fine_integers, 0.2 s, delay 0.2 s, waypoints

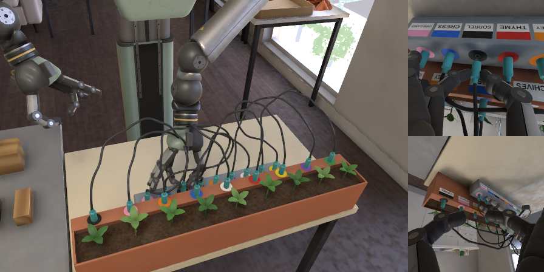R 507 -328 244, 34 34 -88, -71 70 0, 24, tips 0 -22 129, 23 101 131, 0 20 131, -23 102 129. L 645 -86 91, 53 -19 -83, 18 98 -11, 7, tips 0 12 144, 23 -82 144, 0 -12 146, -23 -80 144. Base. Camera 1162 -278 711, -70 32 -64, 36 93 7
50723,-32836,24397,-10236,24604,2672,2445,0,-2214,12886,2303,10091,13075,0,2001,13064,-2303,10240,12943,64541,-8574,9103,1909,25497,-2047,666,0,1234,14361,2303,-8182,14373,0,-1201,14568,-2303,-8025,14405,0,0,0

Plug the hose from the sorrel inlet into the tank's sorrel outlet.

50779,-32844,24363,-10284,24547,2663,2437,0,-2227,12880,2303,10291,12911,0,1995,13071,-2303,10239,12953,64444,-8560,9093,1987,25566,-1948,0,0,-1409,12826,2303,-8247,14341,0,2828,11826,-2303,-7858,14468,-34,42,2
